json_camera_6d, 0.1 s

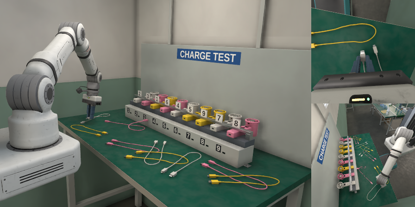R -369 73 1480, -13 99 11, -79 -17 58, 15. Base. Camera 472, 2 -97 -23
{"arm": {"position": [-0.369, 0.073, 1.480], "rotation": [-0.594, 0.011, -0.804, -0.794, -0.167, 0.585], "gripper": 0.015}, "base": [0.000, 0.000, 0.000]}

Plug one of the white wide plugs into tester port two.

{"arm": {"position": [-0.350, 0.072, 1.480], "rotation": [-0.787, -0.040, -0.615, -0.596, -0.208, 0.776], "gripper": 0.000}, "base": [0.000, 0.000, 0.000]}
